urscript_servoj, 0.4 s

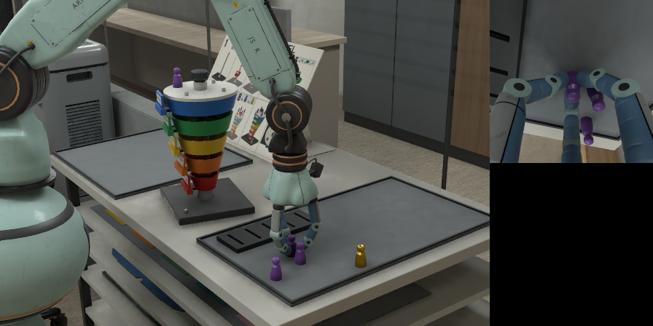R joints 34 38 111 11 24 56, 363 -261 807, 0 0 -100, -16 -99 0, 10, tips 0 -11 145, 12 8 146, -12 7 146. Torso joints 275. Base. Camera -327 -1188 1389, 51 79 -34, 83 -55 -3
servoj([0.5847, 0.6702, 1.9349, 0.1837, 0.4251, 0.9805])
rq_move(236)
set_thumb([0.000, -0.011, 0.145])
set_index([0.012, 0.008, 0.146])
set_middle([-0.012, 0.007, 0.146])
set_torso([0.275])
set_base([0.000, 0.000, 0.0000])

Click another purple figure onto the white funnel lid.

servoj([0.5786, 0.5897, 1.9479, 0.1587, 0.4909, 1.0226])
rq_move(210)
set_thumb([0.000, 0.015, 0.128])
set_index([-0.020, -0.012, 0.118])
set_middle([0.020, -0.012, 0.118])
set_base([0.000, 0.000, 0.0005])
